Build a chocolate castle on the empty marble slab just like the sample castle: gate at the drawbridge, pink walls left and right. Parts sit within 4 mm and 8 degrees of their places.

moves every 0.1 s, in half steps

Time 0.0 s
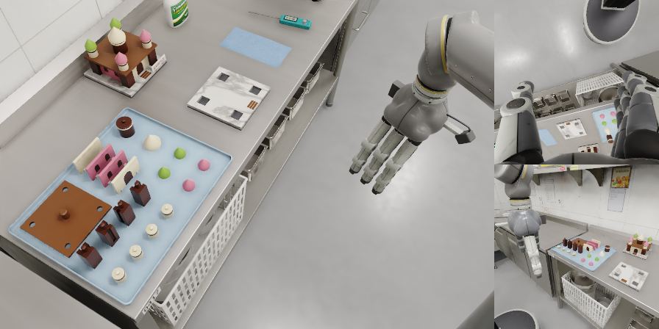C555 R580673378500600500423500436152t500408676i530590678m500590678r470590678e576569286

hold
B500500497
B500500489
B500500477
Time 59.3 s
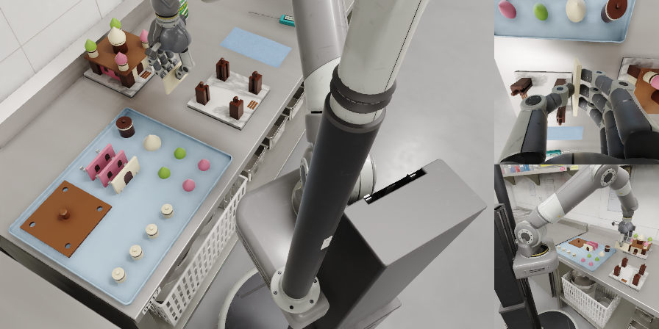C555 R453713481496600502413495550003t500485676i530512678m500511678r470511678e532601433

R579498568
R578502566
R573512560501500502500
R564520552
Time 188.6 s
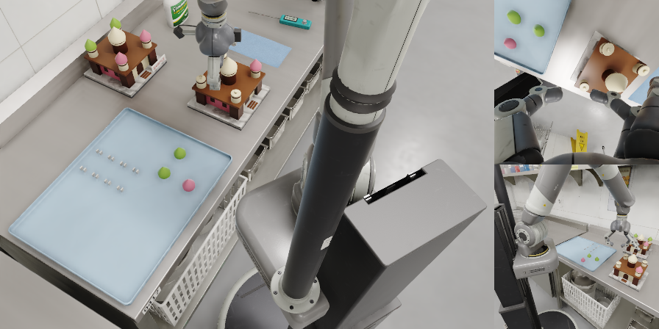C555 R481703463500600501505499600045t500465658i530625657m500533660r470623659e543579408

R434520417498470501500e478498497
R433526418498470501500e477504506
R434530420498470501500e469508509
R437536420500470500500e463512511
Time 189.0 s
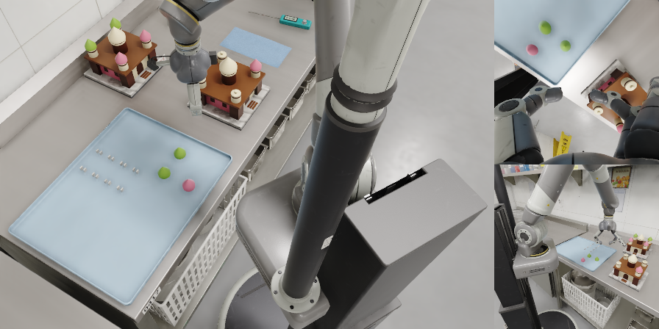C555 R466709445500600501482499598045t500464658i530625657m500533660r470623659e537580409

R438542422500472500500
R440548425498472501500
R441554429498474501500
R444562432498476501500
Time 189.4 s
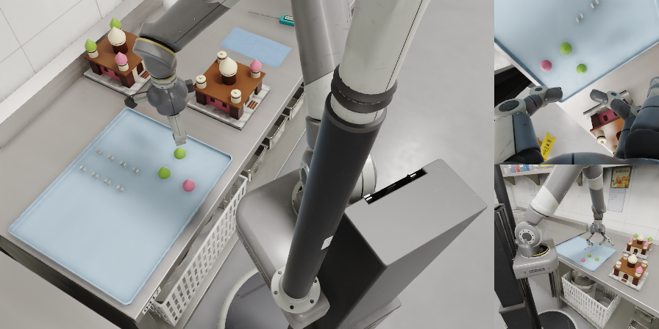C555 R453721429501600500462500593045t500464658i530625657m500533660r470623659e526584413

R449572436501476502500
R458578447501480502500e436544525
R468584459501486502500e438550528
R480574475500492503500e448542521
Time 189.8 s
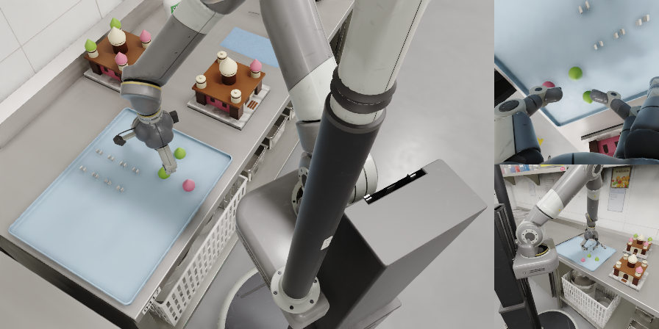C555 R444738418501600500450500587045t500464658i530625657m500533660r470623659e511594419

R491552489500496503500e466528512
R498528497501498502500
R502510499
R501502502
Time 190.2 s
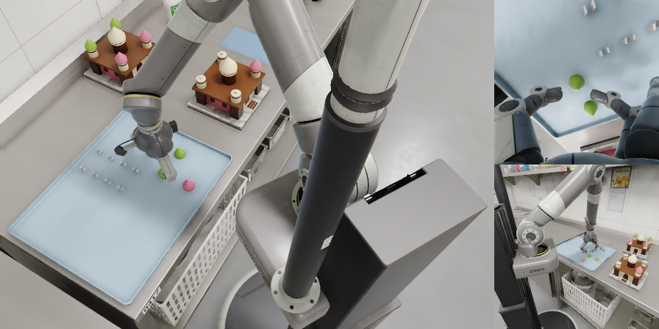C555 R444744417500600500449500586045t500464658i530625657m500533660r470623659e506598420

hold
hold
hold
R500510500
R500522500
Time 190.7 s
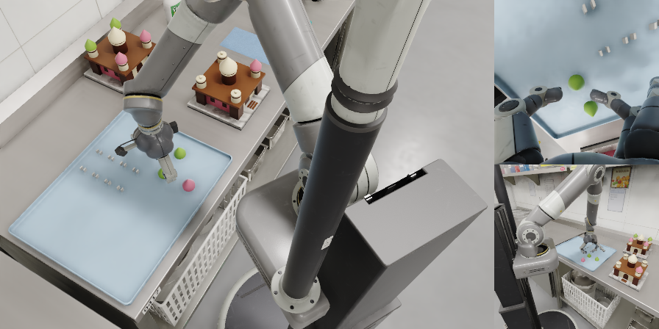C555 R444746417500600500449500586045t500464658i530625657m500533660r470623659e506599421

R500536500
R500544500
R502540499
R500526500
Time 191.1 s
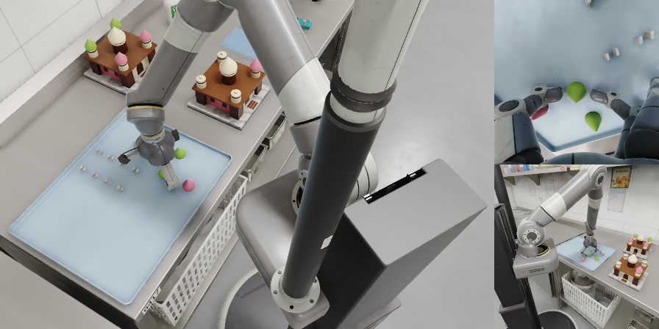C555 R444754417500600500449500586045t500464658i530625657m500533660r470623659e501604422

R500512500500500500500
hold
Rm500501501
Rt500503500m500497501r500502498
Rt500510500m500489501
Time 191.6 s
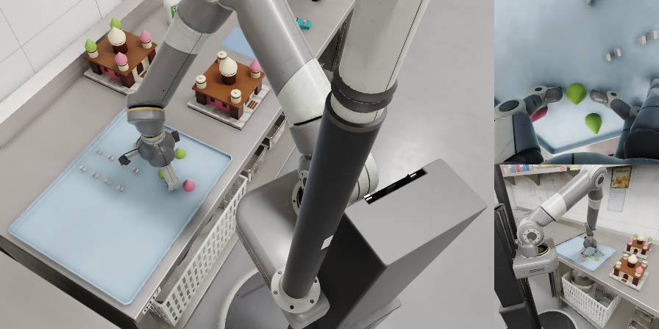C555 R443755417500600500449500586044t500465658i530625657m500533659r470623659e500605423

Rt500512500
Rt500502500m500499500r500502498
Rt500501499i500496503m500499498r500500499
Rt500503498i500493506m500495497r500496503
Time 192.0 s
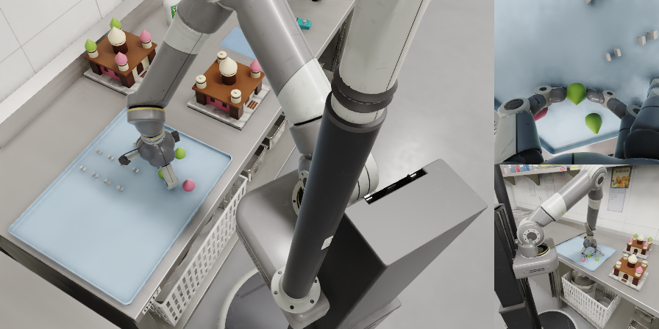C555 R443755417500600500449500586033t500471657i530624658m500527659r470621660e500605423

Ri500492506r500493506
Rt500504499i500492506m500493498r500492506
R503502498t500505499i500492506r500491506
R503502498i500492506r500491507
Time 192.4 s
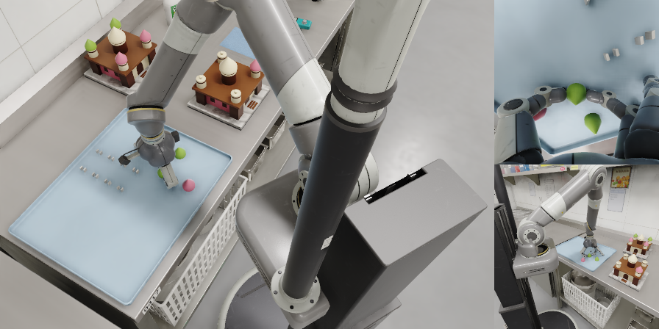C555 R443755417499600501449499586031t500472657i530617663m500526659r470618663e500604422

Ri500492505
Ri500492505m500493498r500492506
Ri500492505
R503502498i500492505
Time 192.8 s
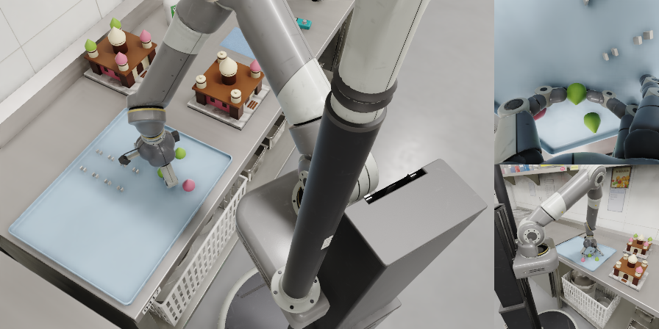C555 R443754418499600502449498586030t500472658i530613665m500526659r470615665e500604421

hold
R505500496i500492505
R505490496
R504474499496498498500i500492505
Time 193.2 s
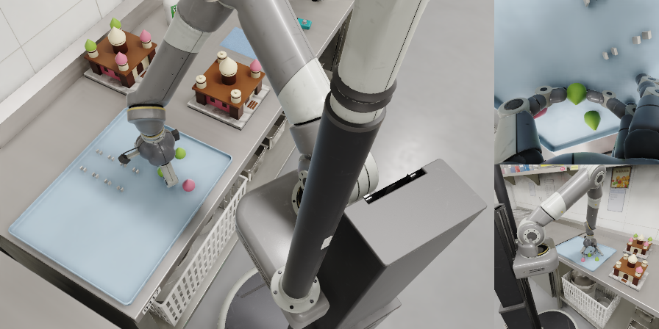C555 R443752417499600501448499586030t500472658i530607669m500526659r470610669e501603421

R509452518496496498500i500492504
R515434542496492498500i500493504r500498501e563474512
R522432564499486498500i500494503e572476517
R528436580499482498500i500495503r500498501
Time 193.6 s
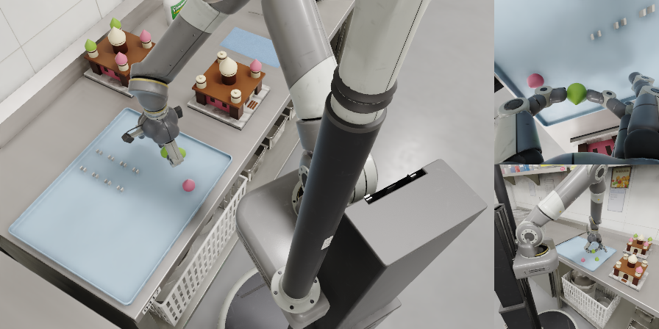C555 R447739428500600500441500581030t500472658i530599674m500526659r470607671e512598423

R531442588499482498500i500495503r500496502
R530448593499480498500
R533454594499480498500r500496502
R533458594499480498500r500496502
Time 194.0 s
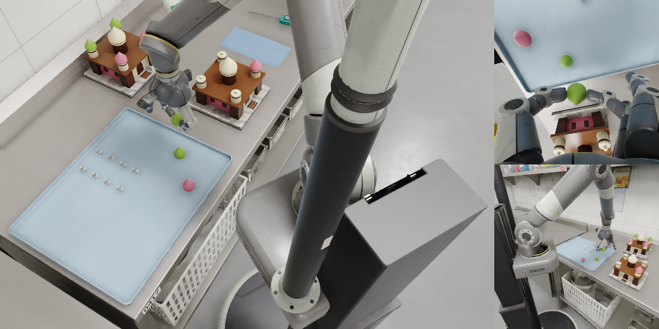C555 R455728448500600499430501571030t500472658i530595676m500526659r470602673e526595426

R533462596499480498500
R533464596499480498500r500496502
R534468598500478500500e536518523
R534472598500478500500
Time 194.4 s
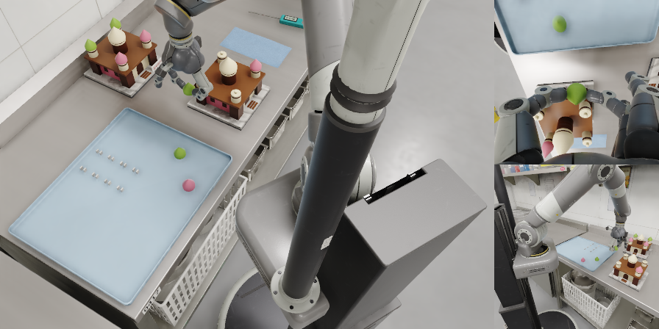C555 R462720469501600499419501559030t500472658i530595676m500526659r470598675e535597430

R533480594502480499500r500498501
R529488584502482499500
R520500558502488499500
R513508533502494499500
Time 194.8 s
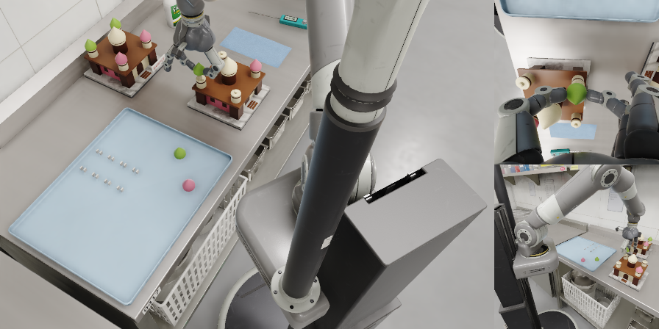C555 R468718485501600499413502549030t500472658i530595676m500526659r470597676e538602434

R506508513
R500502503500498500500
hold
hold
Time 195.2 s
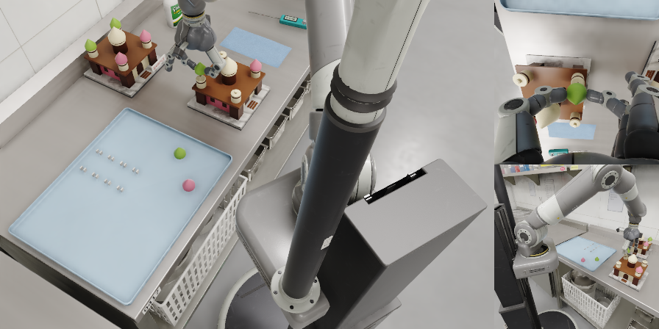C555 R468719486501600498412502548030t500472658i530595676m500526659r470597676e538604435

R499510498503502500500
R496522498504502502500
R496524498504500502500
R499520498
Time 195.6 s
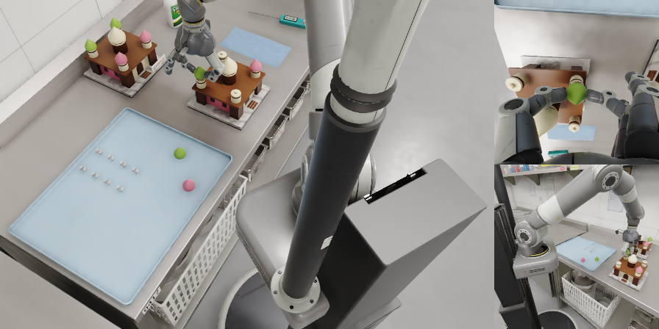C555 R467723486501600501413500549030t500472658i530595676m500526659r470597676e537604436

R502518499
R500516500
R500510500
hold
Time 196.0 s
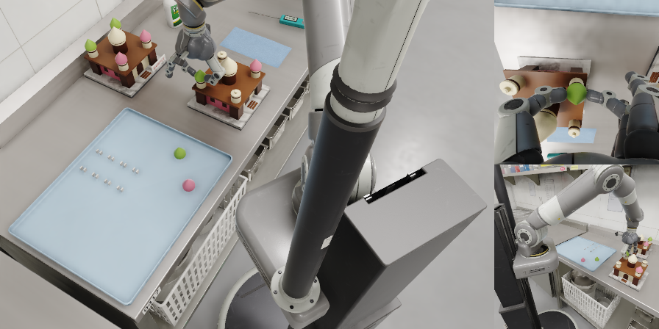C555 R467726486501600501413500548030t500472658i530595676m500526659r470597676e537606437

hold
hold
R500500500
Rt500502499m500497499
Rt500499500m500499500
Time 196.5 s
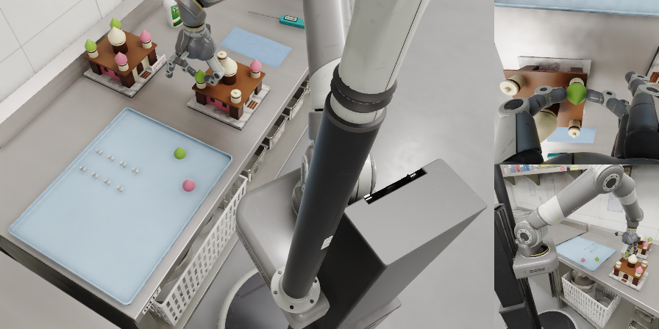C555 R468726486500600501413500549031t500472658i530595676m500526660r470597676e537606437

Rt500498500m500501500
Rt500497500m500503500
Rt500496500m500504499
Rt500497500m500503500
Ri500511494r500510494
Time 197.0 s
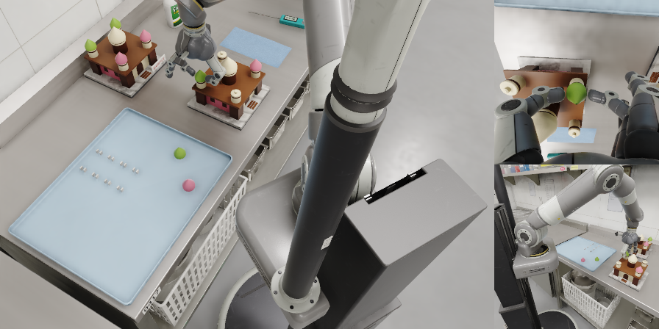C555 R468726486500600501413500548039t500468658i530595676m500530659r470597676e537606437

Ri500517491r500517490
R500492500t500497500i500517490m500503500r500516490
R500480500i500516489r500516489e508496497
R499472493500498500500i500514490r500512491
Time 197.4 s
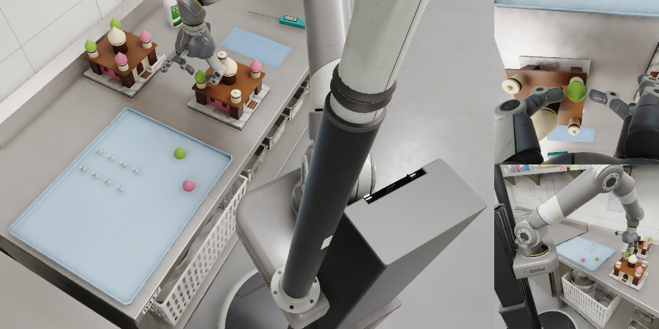C555 R467724486500600501412500548043t500466658i530614666m500532660r470616664e538605436

R499474480499492498500i500510492r500508493
R498482458499484498500r500504496
R497496431500474500500i500503498r500503497
R494506413500468500500r500503497
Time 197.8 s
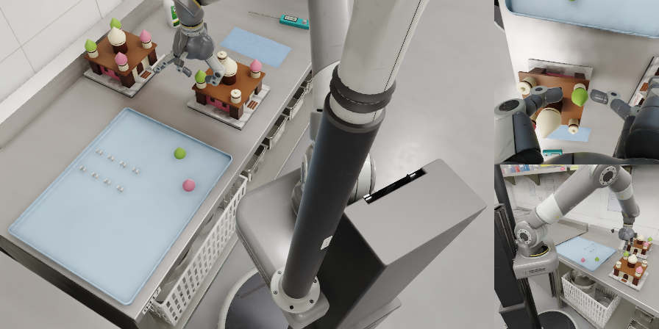C555 R467720477500600501407500537045t500465658i530624658m500533660r470621661e539600432

R495512404498464501500
R494518403498462501500e504482486
R495524404499464498500r500503497e500488490
R493526404499464498500r500503497
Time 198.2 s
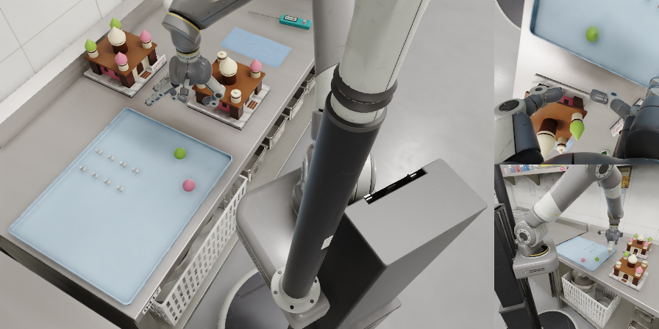C555 R466724455500600501401500510045t500465658i530625657m500533660r470619662e540595428

R491526402497464500500
R494528403498462501500r500506495
R495530404498462501500
R495532404499464498500r500505496e473502498
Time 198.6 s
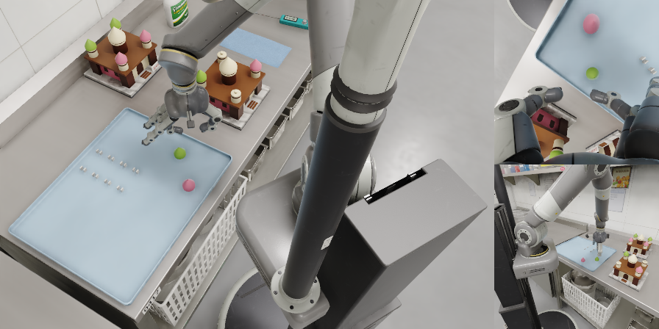C555 R464730434500600501402500481045t500465658i530625657m500533660r470622660e536593426

R494536403499464498500r500503497e466508502
R494540405498464501500
R495542410498466501500
R497538428500474500500
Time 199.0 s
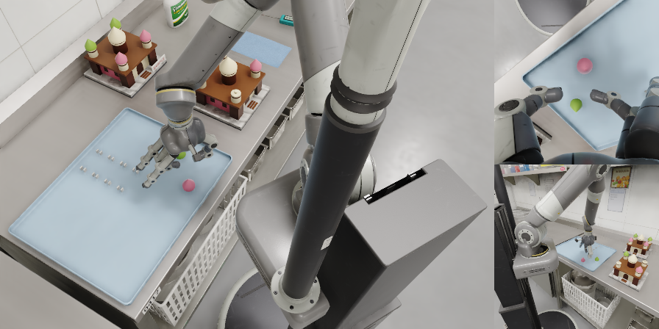C555 R463738416500600500409500458045t500465658i530625657m500533660r470624657e526595426

R498532456500484500500
R498520478497492500500
hold
R500500500500500500500
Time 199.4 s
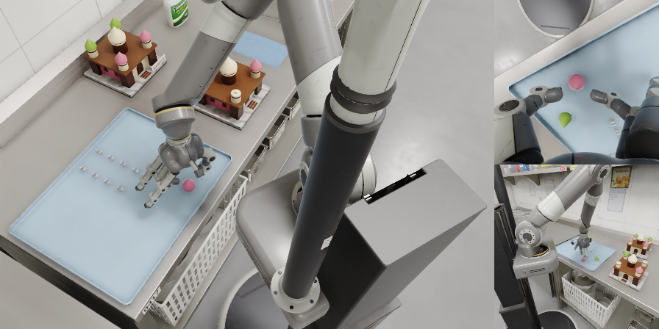C555 R462744407500600500414500448045t500465658i530625657m500533660r470625657e521598426

R500500500
hold
hold
hold
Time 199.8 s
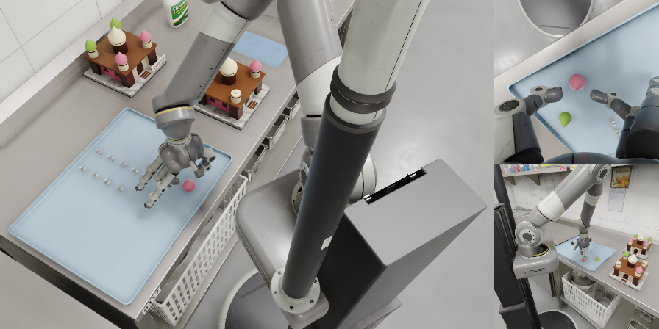C555 R462744407500600500414500448045t500465658i530625657m500533660r470625657e520597426

R500508500
R500520500
R500538500
R500546500500500503500e476532519
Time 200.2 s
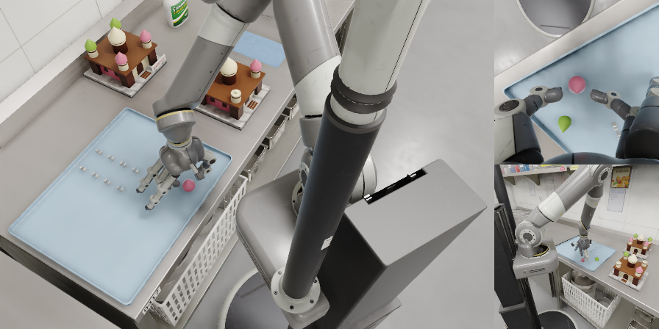C555 R462748407501600500414500449045t500465658i530625657m500533660r470625657e517600428

R500540500
R501526502
R500512500
hold
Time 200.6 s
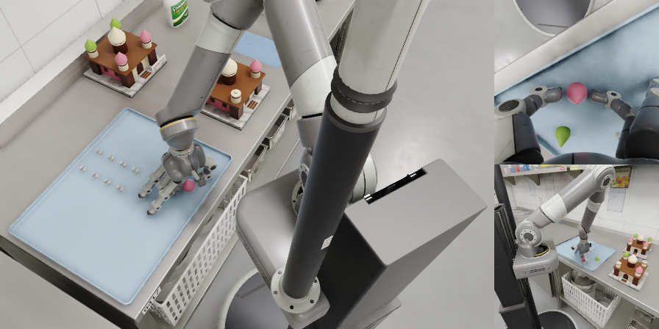C555 R462755407499600500414499449045t500465657i530625657m500533659r470625657e514605430

Rm500501501
Rt500506501m500497501
Rt500513501m500489501
Rm500489501
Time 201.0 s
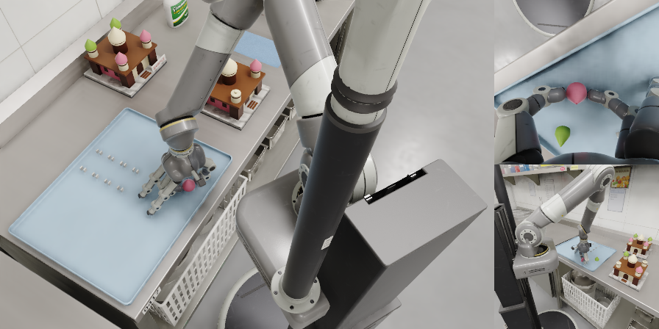C555 R462755407499600500414499449032t500472658i530625657m500527660r470625657e514604430

Rt500501500m500499500
Rt500499499i500496503m500498498r500496503
Rt500501498i500493506m500495497r500493506
Ri500493506m500494497r500493506
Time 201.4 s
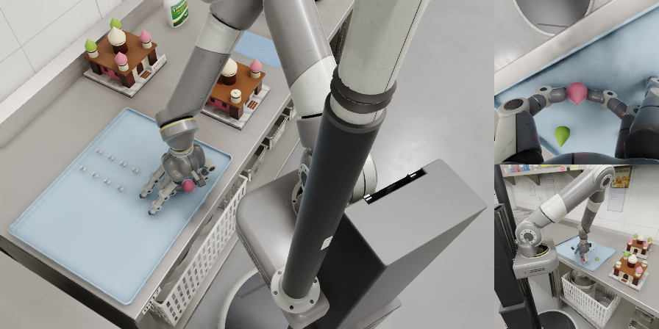C555 R462755407499600500414499449031t500472657i530620661m500527659r470620661e514605430

Rt500504499i500492506m500493498r500492506
Ri500492506r500492506
Ri500492506r500492506
R504502502500500497500t500505499i500492506r500492506
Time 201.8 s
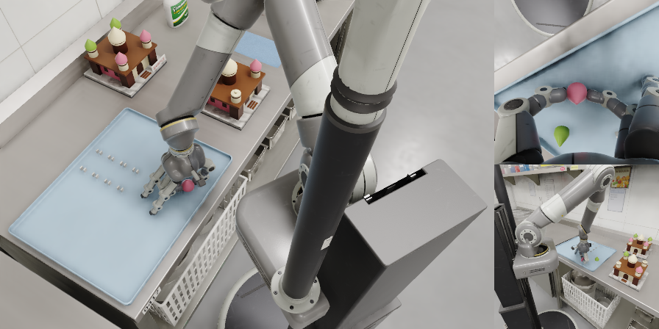C555 R462754407498600499414498448031t500472657i530616664m500526659r470616664e515605430

Rm500493498r500492505
Ri500492505r500492505
hold
R504502502i500492505r500492505
hold
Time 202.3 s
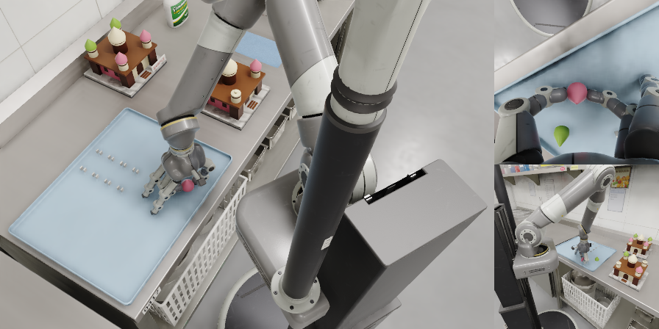C555 R462754407498600499414497448030t500473658i530613666m500526660r470613666e516605431

R504502502i500492505r500492505
R504500502
R504488502
R507472505i500492505r500492505
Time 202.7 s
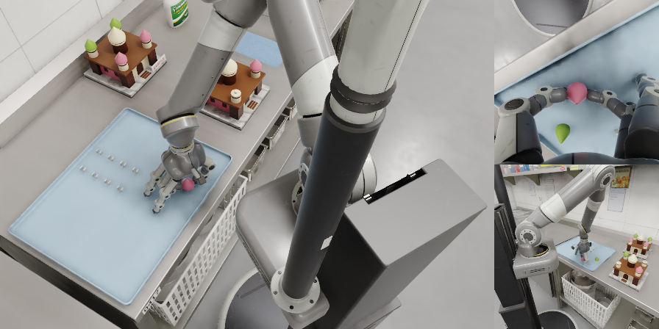C555 R462752407499600499414498449030t500473658i530608669m500526660r470607669e516604430

R512450518502502496500i500492505r500492505
R520434538502504499500i500492505r500492504
R530432558502508499500i500491504r500492504
R538438574500510497500i500494503r500493504e584468490
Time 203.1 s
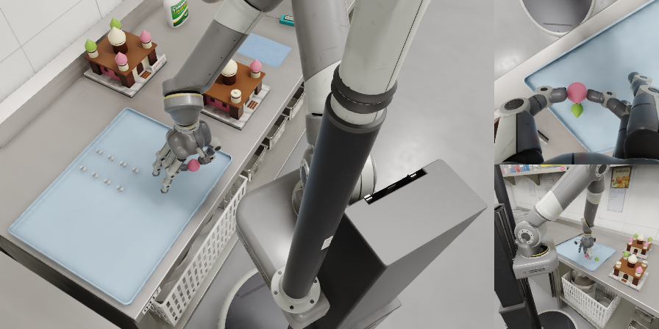C555 R467739417500600501412500452030t500473658i530597675m500526660r470598674e528594426

R540444583499510498500i500496502
R542448589499510498500
R545454589500510497500
R545458589502510499500
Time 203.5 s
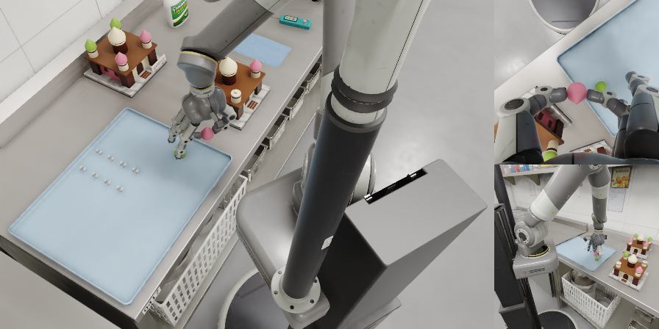C555 R477728436500600500409500458030t500473658i530595676m500526660r470595677e545590423

R546462591502512499500
R548464592500512497500e549502497
R546468594500510497500
R546472594502510499500
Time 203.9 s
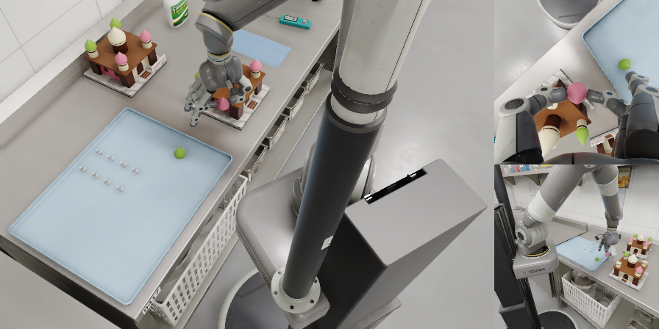C555 R487720456501600500406501466030t500473658i530595676m500526660r470595677e556590422

R544480588502510499500
R539488579500510500500
R526500556500508500500
R518508532
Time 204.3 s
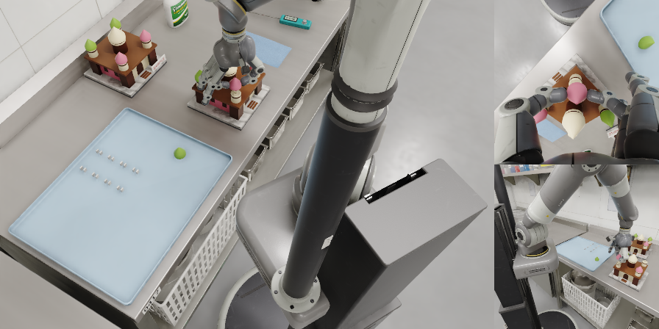C555 R495718471501600500404501472030t500473658i530595676m500526660r470595677e560592424

R507506512
R501502502502500499500
R500500500
R500500500502500499500
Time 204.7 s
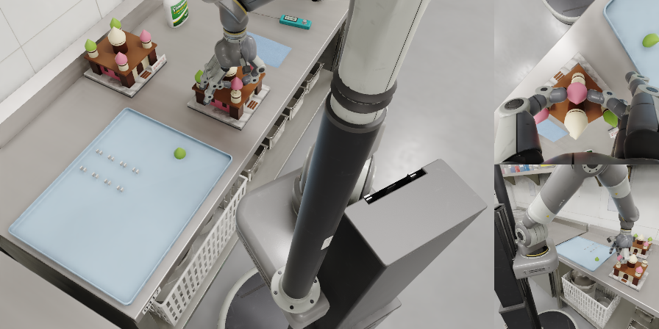C555 R495719472502600500404502472030t500473658i530595676m500526660r470595677e560593424

hold
R499502498
R497512500498500501500
R496522498500500503500
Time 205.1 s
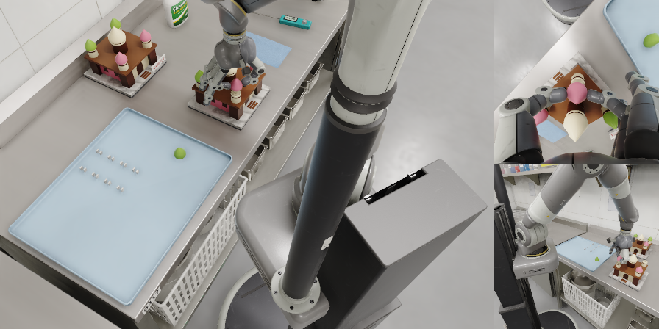C555 R495721471501600500404501472030t500473658i530595676m500526660r470595677e560593425

R497524500500500503500
R499522498
R500520500
R502518499
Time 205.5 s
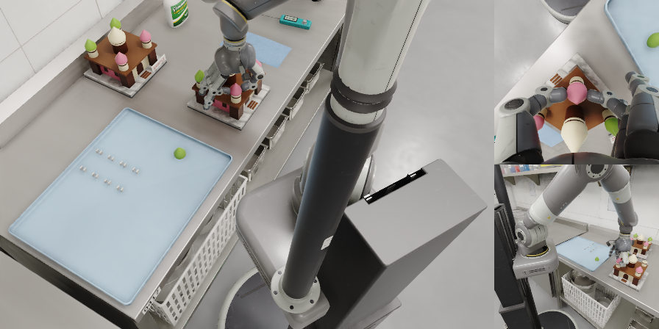C555 R495726471500600500404500472030t500473658i530595676m500526660r470595677e560596427

hold
R500502500
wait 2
Rt500503499m500495498
Rt500501500m500498500
Rt500499500m500501500
Rt500498500m500502500
Rt500496500m500503500
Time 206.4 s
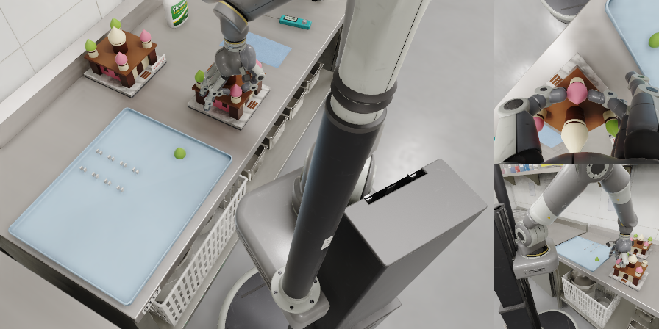C555 R495726471500600500404500472033t500472658i530595676m500528660r470595677e559596428

Rm500503500
Rm500502500
Rt500498500i500514492r500515492
R500498500t500496500i500519489m500503500r500517491
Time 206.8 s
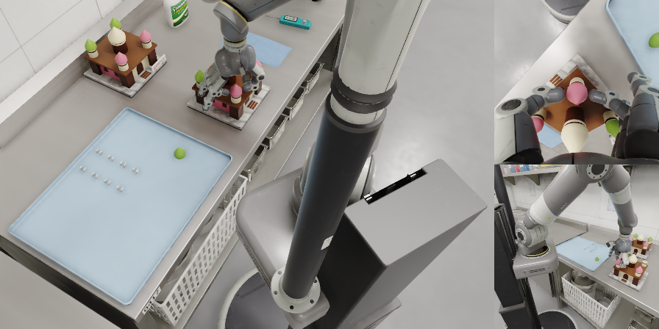C555 R495726471500600500404500472039t500468657i530602673m500531660r470603673e559596428

R500486500i500519488r500516490e508498497
R499472498i500516489r500513491
R495462494500502500500t500498501i500511491r500512491
R483456485500504500500i500507494r500510492
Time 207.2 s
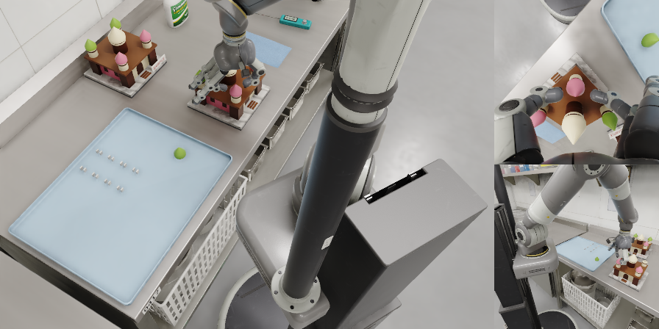C555 R494720470500600500404500473045t500465658i530621660m500533660r470620661e561594425

R465462469500506500500
R447472453500510500500r500503497
R436490441499512498500i500501499
R426506436499512498500i500501499e455498505
